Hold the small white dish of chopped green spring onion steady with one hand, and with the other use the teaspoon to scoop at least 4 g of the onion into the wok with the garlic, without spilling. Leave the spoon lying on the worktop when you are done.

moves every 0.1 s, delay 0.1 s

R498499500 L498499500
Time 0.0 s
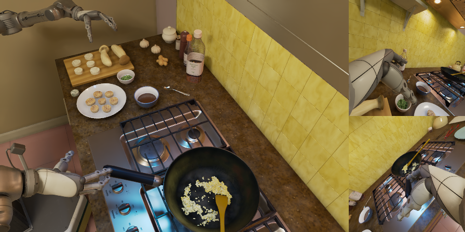C549 R444657344527551582587524457104t509490633i525612635m507613635r489613631e363695287 L423658515544553427410534471104t509510633i525388635m506387635r489387631e294669553

hold
Lr500511501
Lr499545493
Li501500500r499563468
Lr500553443
Lr500524450
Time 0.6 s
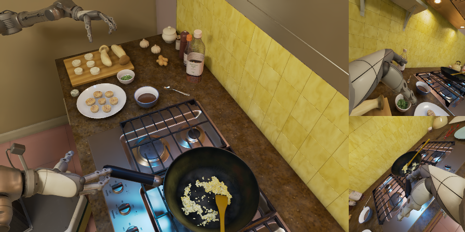C549 R444657344527551582587524457104t509490633i525612635m507613635r489613631e363695287 L423658515543553427410534471104t509510633i525388635m506387635r488444611e294669553

hold
Lr501500492
hold
Ri499500500m500498500 Lr501500499
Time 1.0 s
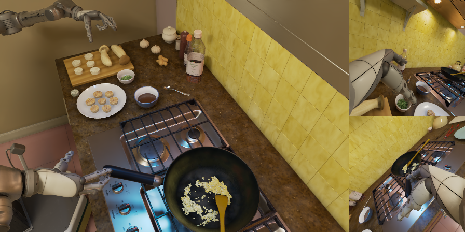C549 R444657344527551582587524457104t509490633i525612635m507613635r489613631e363695287 L423658515543553427410534471104t509510633i526388635m506387635r489457572e294669553

Ri497500500m499479498r500489501
Ri494500500m498453484r499455493
Ri493500499m500442458r499437468
Rm501459454r500447443
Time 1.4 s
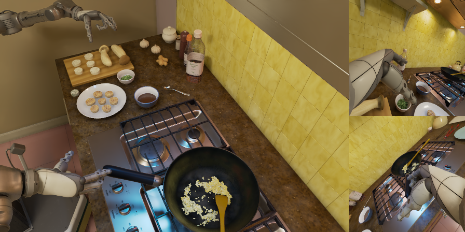C549 R444657344527551582587524457088t509490633i520612635m505576626r488581629e363695287 L423658515543553427410534471104t509510633i526388635m506387635r489457571e294669553

Rm502483467r500476450
Rr501495477
Rm500499493r502499493
Rm500500495r501500497
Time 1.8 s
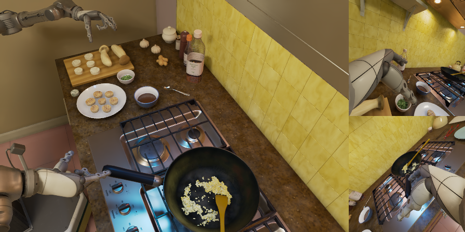C549 R444657344527551582587524457073t509490633i517612634m507547584r488543575e363695287 L423658515543553427410534471104t509510633i526388635m506387635r489457571e294669553

hold
Rt500503501i499495502
R499497504500500501500t501506501i499490502
R499495508501499503500t502509500i500487501
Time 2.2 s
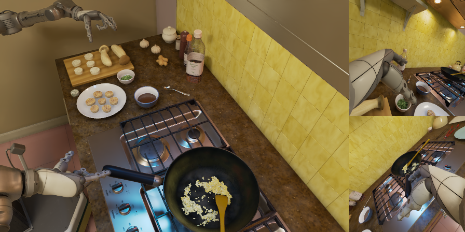C549 R444657344526551582587524457071t509491633i516610635m507547580r489543572e363695287 L423658515543553427410534471104t509510633i526388635m506387635r489457571e294669553

R498491515502499505500t501510500i500488500
R498487522503498508500t501510500i500491498
R499482531505498512500t502510498i500492495
R499478538506497514500t502510495i500491492
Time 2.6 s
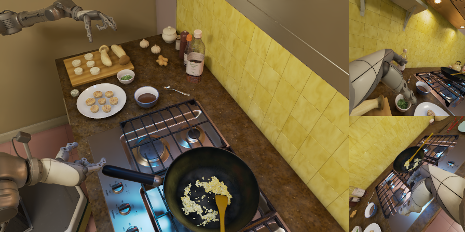C549 R444652354518550585584537460047t511506634i516592634m507547580r489543572e373685285 L422658515544553427410534471104t509510633i526388635m506387635r489457571e294669553

R499476543506496516500t502510491i500491490
R499475546506496517500t502510490i500490493
R498474547507497518500t502510493i501490496
R498474547507497518500t502509497i501490499
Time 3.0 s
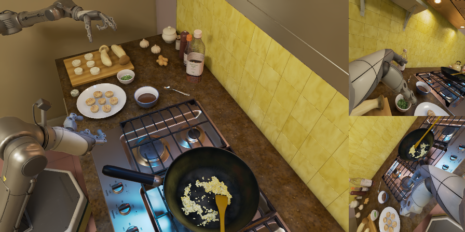C549 R443641373502544590573561469028t514519623i517579624m507547580r489543572e392666285 L423658515544553427410534471104t509510633i526388635m506387635r489457571e294669553

R498474547507496518500t501507499i501495500
R498474547508496518500i501495500
R498475547508496517500t501504500
R498476546508497517500t501505500i500497500
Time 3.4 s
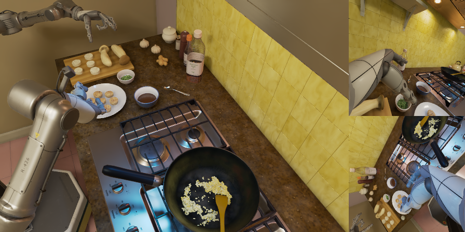C549 R443632392488535593557579478018t516526622i518573624m507547580r489543572e402650289 L423658515544553427410534471104t509510633i526388635m506387635r489457571e294669553

R499480541509498517500
R499484536510500517500t500501500i500498500
R500490529510502516500t500504499i501494498m500500499r500501498e503471507
R501495524510504516500t499500500i500499500m500500501r500501500e502481505
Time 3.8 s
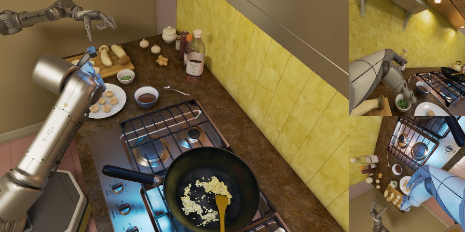C549 R442624409480520596535593488013t516530622i518570624m507547580r489543572e409631294 L423658515544553427410534471104t509510633i526388635m506387635r489457571e294669553

R501500519511506516500t500501500m500500501e502494503
R501504515511507515500m500500501r500500501 L499499500
R501507513511508515500
R501507512510508515500
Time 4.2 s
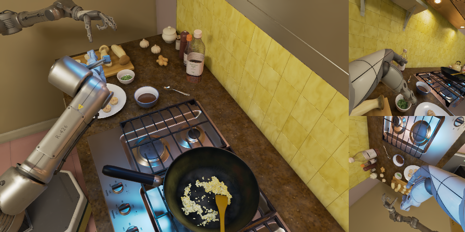C549 R444624417486502599512599500011t516531622i518570624m507547580r489544572e410627296 L423658515544553427410534471104t509510633i526388635m506387635r489457571e294669553

R500506513510508515500
R499506513510508515500
R499506513510508515500
R500507512510508515500
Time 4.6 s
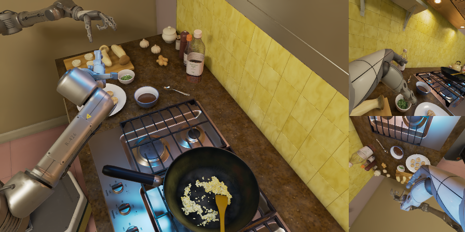C549 R445626423500486599490598514011t516531622i518570624m507547580r489544572e410631296 L423658515544553427410534471104t509510633i526388635m506387635r489457571e294669553

R500507512510508515500
R500506513509508515500
R499505513509508515500
R499506513509508515500
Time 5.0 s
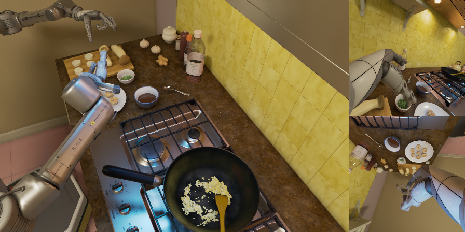C549 R447629428517474595471591530011t516531622i518570624m507547580r489544572e412636296 L423658515543553427410534471104t509510633i526388635m506387635r489457571e294669553

R499506513510508515500
R500505513510508515500
R500505514509508515500
R499505514509507515500
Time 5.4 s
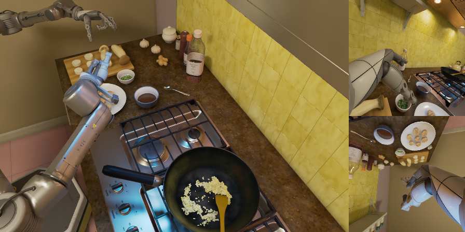C549 R449631434535466587456577547011t516531622i518570624m507547580r489544572e414642298 L423658515544553427410534471104t509510633i526388635m506387635r489457571e294669553

R499505513509507515500
R499505513509508515500
R501505513509508515500
R502506513508508516500
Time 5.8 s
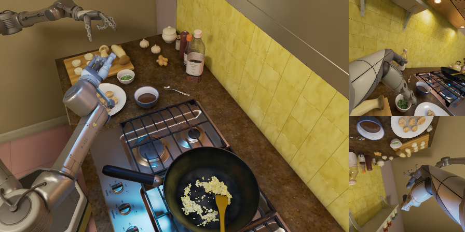C549 R450634440552465578447558562011t516531622i518570624m507547580r489544572e418646302 L423658515544553427410534471104t509510633i526388635m506387635r489457571e294669553

R505507512506508516500
R507508511505508516500
R509510509503508517500
R512511508501508518500
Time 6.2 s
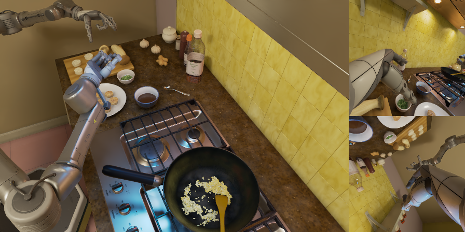C549 R454638445569473567444538573011t516531622i518570624m507547580r489544572e422645307 L423658515544553427410534471104t509510633i526388635m506387635r489457571e294669553

R514512508501508518500
R515512508500508517500
R516513507500508518500
R516512507500508518500
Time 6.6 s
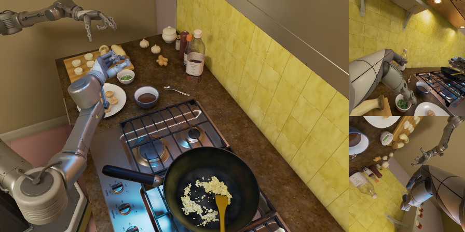C549 R461644448581492558445522580011t516531622i518570624m507547580r489544572e426640312 L423658515544553427410534471104t509510633i526388635m506387635r489457571e294669553

R516512507500507518500
R516512507500507518500
R517513507500508518500
R517512508500508518500
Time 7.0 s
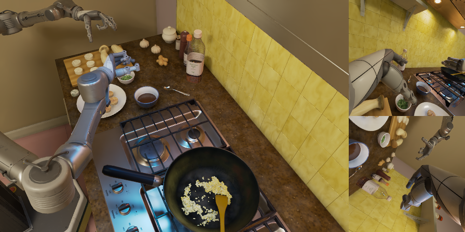C549 R469651451586515549450508586011t516531622i518570624m507547580r489544572e430637318 L423658515544553427410534471104t509510633i526388635m506387635r489457571e294669553

R517512508500508518500
R517512507500508518500
R517512507500508518500
R518512507500508518500
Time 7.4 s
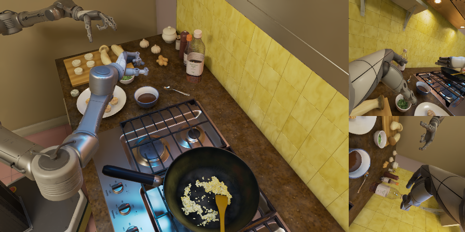C549 R478658454584538538460495592011t516531622i518570624m507547580r489544572e434635324 L423658515544553427410534471104t509510633i526388635m506387635r489457571e294669553

R518512508500508518500
R518512508500508518500
R518512508500508518500
R518512508500508518500
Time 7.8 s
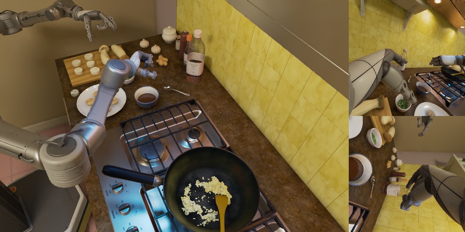C549 R487665457573563528476485596011t516531622i518570624m507547580r489544572e438632334 L423658515544553427410534471104t509510633i526388635m506387635r489457571e294669553

R519511510500508518500
R521511512500509517500
R521511516499510516500
R522511519498511516500
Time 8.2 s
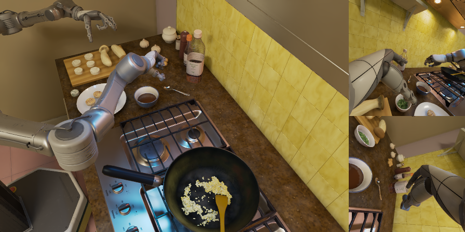C549 R494671461559578520491481598011t516531622i518570624m507547580r489544572e441630341 L423658515544553427410534471104t509510633i526388635m506387635r489457571e294669553

R523509521497512515500
R524509523497512515500
R523509523497511514500
R522509521497511513500
